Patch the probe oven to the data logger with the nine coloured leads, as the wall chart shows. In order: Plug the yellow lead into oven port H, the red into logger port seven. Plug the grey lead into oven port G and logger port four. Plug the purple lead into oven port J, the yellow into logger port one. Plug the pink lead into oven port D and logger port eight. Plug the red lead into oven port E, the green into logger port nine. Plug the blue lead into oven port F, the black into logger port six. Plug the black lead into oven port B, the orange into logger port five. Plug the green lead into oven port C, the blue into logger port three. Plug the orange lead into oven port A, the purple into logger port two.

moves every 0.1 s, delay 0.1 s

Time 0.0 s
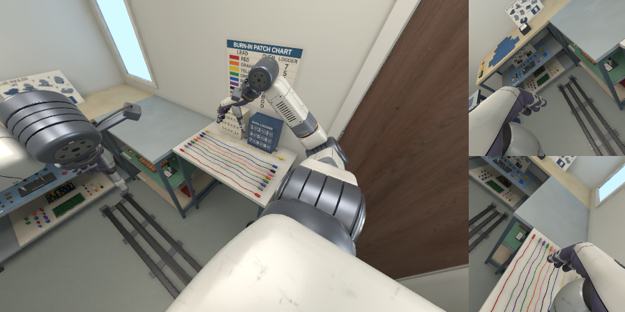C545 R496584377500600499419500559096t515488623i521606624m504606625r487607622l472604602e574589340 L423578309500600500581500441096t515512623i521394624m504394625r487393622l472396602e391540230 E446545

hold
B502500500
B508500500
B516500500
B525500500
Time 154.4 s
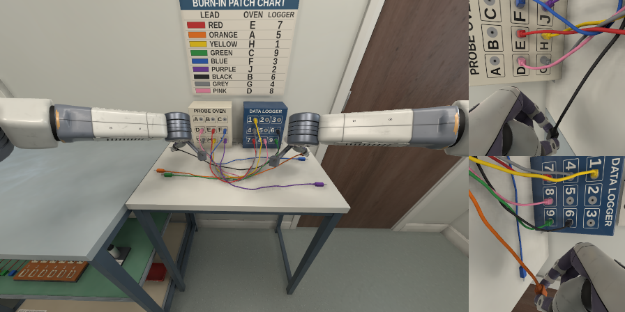C534 R562575368567570524466501594000t515536624i517558626m507544564r490541558l478541552e606522291 L442580381435570528461500408000t515464624i516441626m507456565r490459558l479459552e402523297 E500534

R484469516500479501500t501513496i501487496r499501499e505495492 L520477501500520500500t501491497i501509497r500499499
R483469517500479501500t501514495i502486495 L522478501500521500500t501489497i502510497r500499499
R483470518500479501500t502516495i503484494r500501499 L522479501500521500500t501488496i502512496
R482472519501479500500t502517494i503482493 L522478502500521499500t502486495i503514495m500500499r500499499
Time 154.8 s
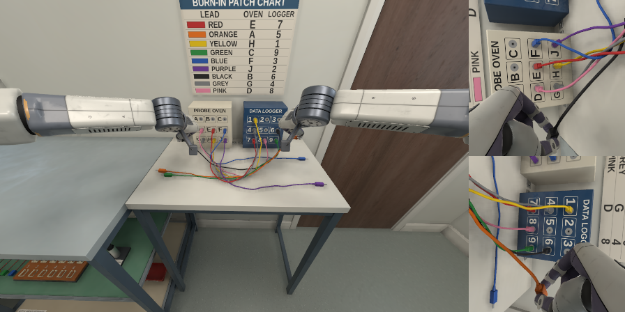C534 R555562376557571542440501580000t515536624i516558626m507545563r490542557l478541551e608520287 L451570382445570545436500423000t515464624i516441626m507455564r490458557l478458552e398520292 E500534

R481475520501479500500 L522480502500520499500t502485494i503516494
R479482522500479500500 L522480503500521499500t502484494i503517493
R476489525500479500500 L523483505500521500500
R475497526500479500500 L523487508500521500500e504501504
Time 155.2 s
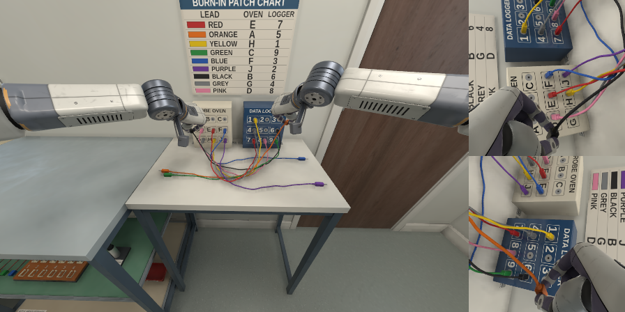C534 R547553385543571556420501560000t515537624i516558626m507545563r490543556l478541551e607520288 L460561384461570559417500445000t515463624i518442626m507455563r490457556l478458551e396520291 E500534

R475506526500478501500 L525492512500521500500
R481517522500478501500 L524498516500521499500
R487527517501479500500e499526513 L522503519500521500500
R495533512501479500500e504529510 L516506521500521500500
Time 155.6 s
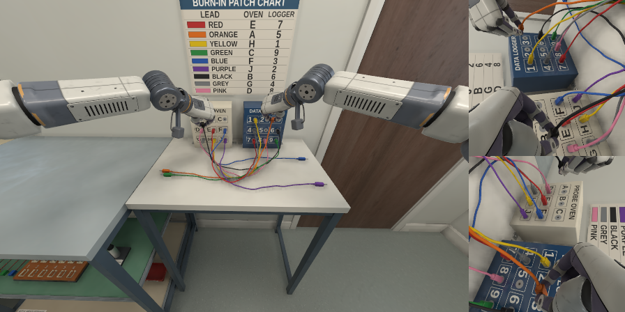C534 R537557394524571566406500534000t515537624i516558626m507545563r490543556l478541551e603526295 L471559389479571568404500471000t515463624i518442626m507455563r490457556l478458551e398522294 E500534

R499533508500479500500 L511506522500521500500
R502528507500479501500 L506505521500521500500
R503524507500480500500 L503505518500520500500t503484494l500500499
R502519507501486500500 L501504515501514500500
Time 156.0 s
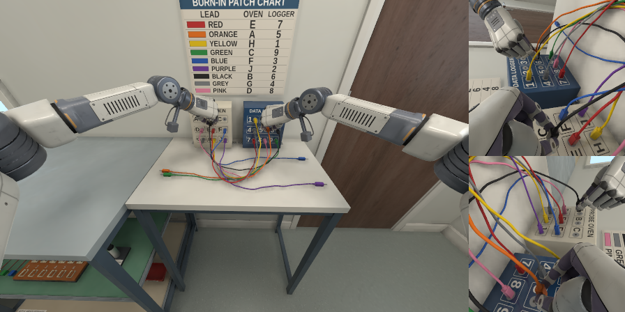C534 R536569398504571570400500506000t515537624i516558626m507545563r490543556l478541551e605539299 L476561398499571570400500499000t515463624i518442626m507455563r490457556l478458551e402533301 E500534

R500513505t502514495i503485494 L501503511
R499506503t502509497i502490497m500500499 Lt503487496i500514495
Rt501508498i501492498 Lt503492498i500509497
R500500500m499500500 Lt503493498i500507498
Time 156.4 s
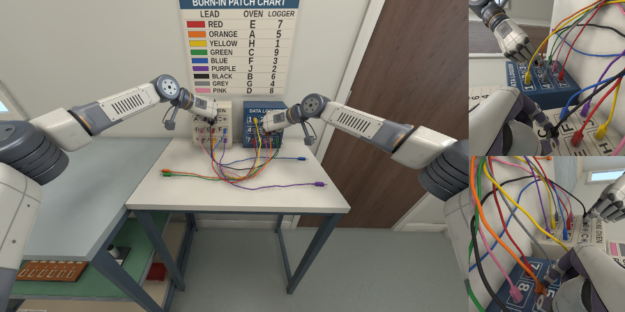C534 R536574400498571571400500497000t515536624i516558626m507545563r490543556l478541551e604546301 L476562401505571571400500508000t516463624i516442626m507455563r490457556l478458551e405539305 E500534

Rt501508498i501491497m500500501 Lt502493498l500500501
L500500501t500492498m500500501
hold
hold
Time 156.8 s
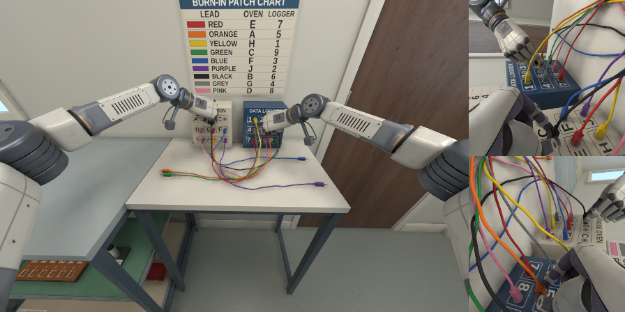C534 R536574400498571571400500497001t515536624i516558626m507545563r490543556l478541551e604546301 L476562401505570571400500507001t517464624i516441626m507455563r490457556l478458551e405539305 E500534

hold
hold
hold
hold
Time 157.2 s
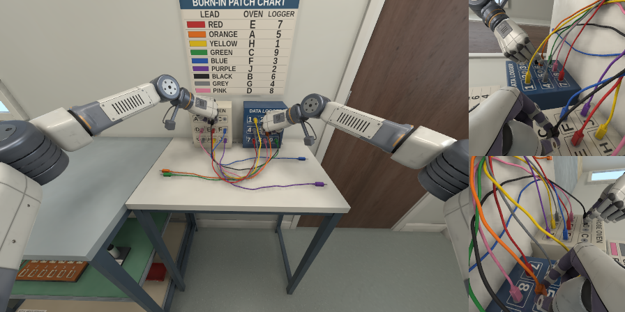C534 R536574400498571571400500497001t515536624i516558626m507545563r490543556l478541551e604546301 L476562401505570571400500507001t517464625i516441626m507455563r490457556l478458551e405539305 E500534

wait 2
R501501502 L499501502
R502502505 L498501504
R501502506 L499501505
R500501506 L500500505
R500500505 L500500505
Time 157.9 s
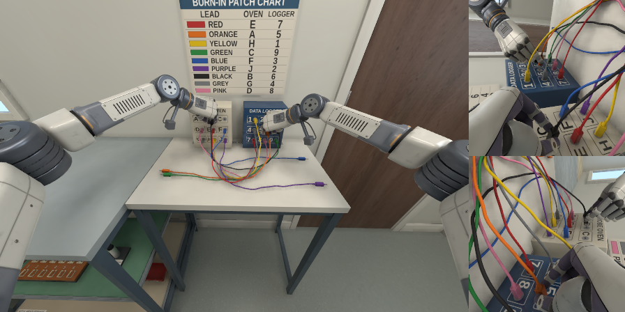C534 R536574402498571571400500497001t515536624i516558626m507545563r490543556l478541551e603547302 L476562403505571571400500507001t517464625i516441626m507455563r490457556l478458551e406540306 E500534

R500500504 L500499504
R500500504 L501500503
R500500503 L500500503
L500500503
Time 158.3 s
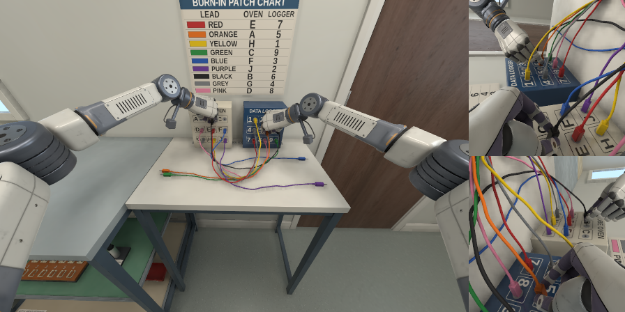C534 R536574403498571571400500497001t516536624i516558626m507545563r490543556l478541551e602547303 L476562404505571571400500507001t517463624i516441626m507455563r490457556l478458551e408540307 E500534

Rt500509497 Lt499492497i501509497
Rt500511496i502489496 Lt499490496i501511496
Rt500513496i502487496 Lt499489496i502513496m500500499
R500500502t500514495i502485495 Lt499487495i502514495
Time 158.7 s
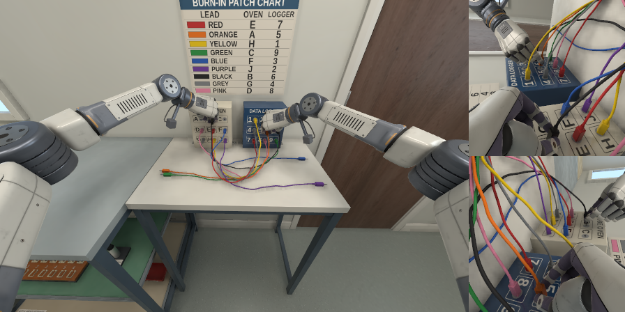C534 R536574404498571571400500497000t516536624i516558626m507545563r490543556l478541551e601547303 L476562405505571571400500507000t517463624i516441625m507455563r490457556l478458551e408540307 E500534

Rt500512496i502487496m500500499 Lt500485495i503516495
Rt501514495i503485494 Lt500484494i503517493l501500500
Rt501515495i503484494
R501501502t502524490i505475489m500500501 L499500502t501476489i504525488m500500501
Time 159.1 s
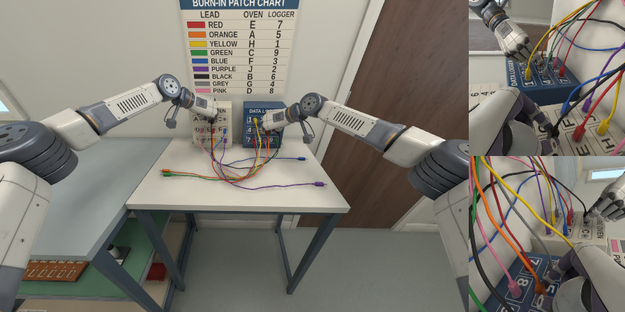C534 R536574404498571571400500497000t516536624i516558626m507545562r490543556l478541551e601547303 L476562405505570571400500507000t517463624i517442626m507455563r490457556l478458551e408540307 E500534

R501501503t503532484i506468483 L498500503t502469485i505531484
R501501505500499500500 L498500505500501500500i506531484
R501501506t503532484 L498500507i506532483
R502502507500498500500i507467482m500500499 L498501508500502500500m500500499
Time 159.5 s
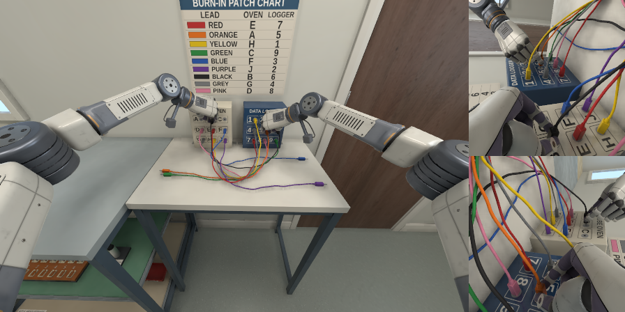C534 R536574405497571571400500496000t516538624i516558626m507545563r490543556l478541551e601548304 L476562405506571571400500508000t517462624i516442625m507455563r490457556l478458551e409541308 E500534

R502502508 L497502509
R501502507500499500500 L498502507500501500500
hold
hold
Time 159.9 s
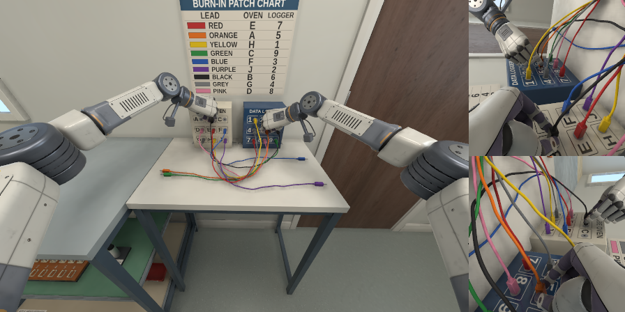C534 R536574406496571571400500494000t516538624i516558626m507545563r490543556l478541551e599549305 L476562407508571570401500511000t517462624i516442625m507455563r490457556l478458551e410542309 E500534

hold
R502503504t501516494i503482493 L498502505t501484494i503517494
R501503502t500501500i500499500 L498502503t499500500i500501500
R501503499t500498500i500502500 L499502500500499500500t500502500i500498500e495495496
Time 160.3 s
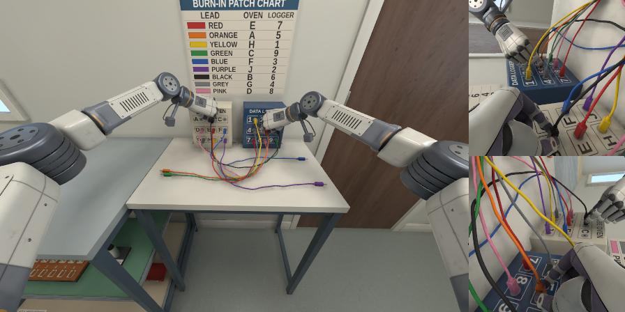C534 R537574406496570571400500494000t516538624i516558626m507545563r490543556l478541551e599549305 L476562407508571570401500511000t517463624i516441626m507455563r490457556l478458551e411542309 E500534

R500503495499501500500t500496500i500503500 L500503496t500504500i499497499
R499503491t500494500i500504499m500500502r500499502l500499501 L502503492500498500500t500504500i499497499
R498501489500502500500t499495500m500497504r500497503l501497503e509494493 L503502489
R497500489m499500505r500498506l501498505e508494494 L502500488500499500500t500503500m500501503r500501502l500501501
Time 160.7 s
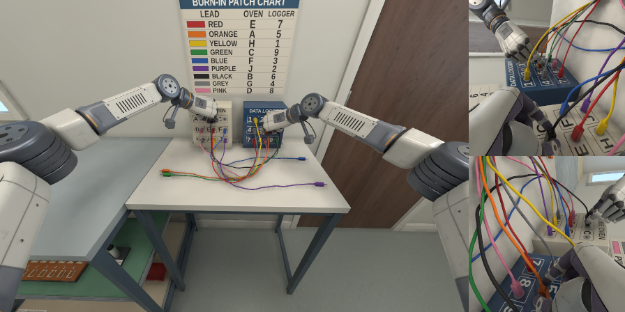C534 R536575403497571570400500495006t516532624i516563626m507545564r490542557l478541552e602548303 L476563404506571570400500509006t517467624i515438625m507455562r490457556l478458551e408540306 E500534

R497500490i499500500m500498506r500499504e507494494 L502500490500499500500t499502500m500501504r500501504l501503503
R499502494m500500507 L501501494r500501503l500502505
R500501498500501500500i500499500r500500502l500500502 Lm499500507r500501506
Rm499501503r500500502 Ll500500502
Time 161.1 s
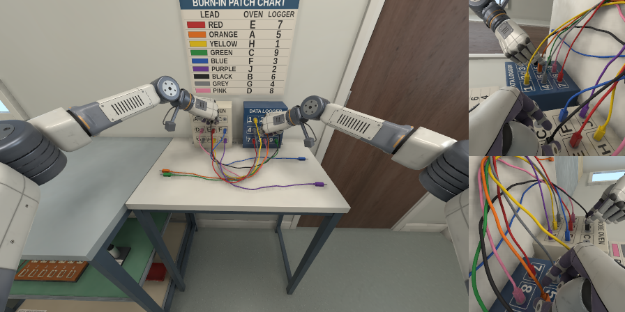C534 R536575400498571571400500497008t515531624i515564626m507543572r490540562l479539556e604546301 L476563401505571571400500508008t516469624i515436625m507456566r490459560l478461555e405539305 E500534

Rm499501502r500500502l500500502 Lr500501505l501500502
Rr500500502 Lm500500502r500500502
Rm500500501r500500502l501500502 Lm500500502r500500502l500500502
Rt500504501i500495500r500500502 Lt499497500i500504500m500500503l500500502
Lm500500502
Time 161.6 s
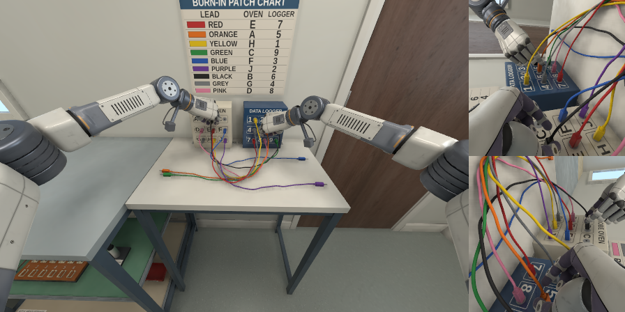C534 R536575400498571571400500497008t515531624i515563626m506544574r490540565l479539559e604546301 L476563401505571571400500508008t516469624i515437625m506457573r490459566l479461558e405539305 E500534

Rt500504500i501494500 Lt499497500i500504500
Ri500498499 Lt500497500i501504500
Rt500508497i501492497m500500499r500500499l500500499 Lt500497500i500504500
Rt500503500i500499500m500501500r500501500l500501500 Lt500497500
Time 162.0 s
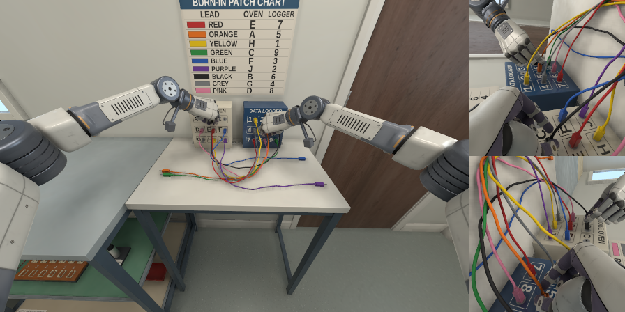C534 R536575400498571571400500497000t515535624i516557625m506543574r490540566l479539560e604546301 L476563401505571571400500508001t515465624i516442625m506457574r490459566l479461559e405539305 E500534

Rt501506498i501494498m500500499r500500499l500500499 Lt501494498i501506498m500500499r500500499
Rt502514495i503486495m500500497r500500497l500500498 Lt501487495i502513494m500500497r500500497l500500498
Rt502521491i504479491 Lt502485495i503514494l501500497
Rt502518492i503482492m500500497r500500497l501500497 Lt502484495i503515494m500500497r500500497
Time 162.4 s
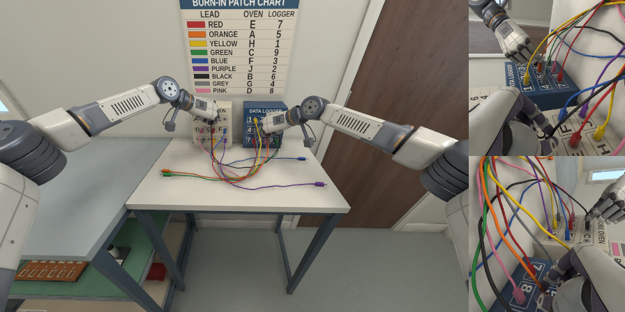C534 R536575400498571571400500497000t516538623i518554624m506544572r490540564l479539558e604546301 L476563401505571571400500508000t515462623i516446624m506456572r490459564l479461558e405539305 E500534

Rt501514495i502487495m500500497r500500497 Lt502481493i503519492m500500497r500500497l501499497
Rt500506498i501495498m500500497l501501498 Li502518492m500500497
R500500501t500505499i500496499m500500497r500500497l500501498 L501500500t501484494i501516493m500500497r500500497l500500498
R501499503500499500500i500497499m500500497l500500498 L500500502t500487495i499513495m500500497l500500498
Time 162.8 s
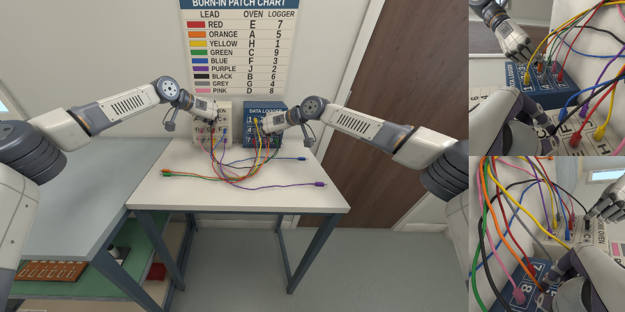C534 R536575400498571571400500497000t516538624i517553624m506544568r490540561l479540555e604546301 L476563401505571571400500508000t517461624i521447625m506456569r491460561l479460555e405539305 E500534

R501499505t500505499i500497499m500500497r500501498l500500498 L500499504500501500500t499489496i498510496m500500497r499500497l500500498
R502499508500499500500i501496499l500501499 L499499507t499494498i498506498m500500497l500499498
R502500510500498500500l500501499 L498500510500501500500i499505498r500499498
R502502511r499501499 L498501512500501500500t500494498m500499498l500499499
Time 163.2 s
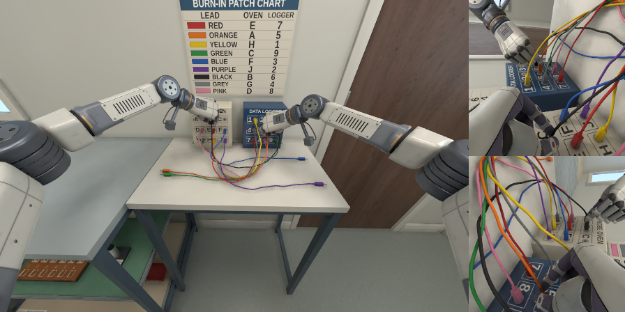C534 R536574401497571571400500496000t517538624i517555625m506544565r490541558l479540553e603546302 L477562402506571570400500509000t516462624i517446625m506456565r490460558l479460552e406539306 E500534

R502503511500499500500 L498502513500501500500m500499499r500498499
R502503513500499500500 L498502514501501500500i501506498m500499500
R503504515500499500500m500500501r500500501l500500501 L497503516501501500500t497493498i501508497
R503505516500499500500t497504499i500495499 L497504517501501500500t497492498
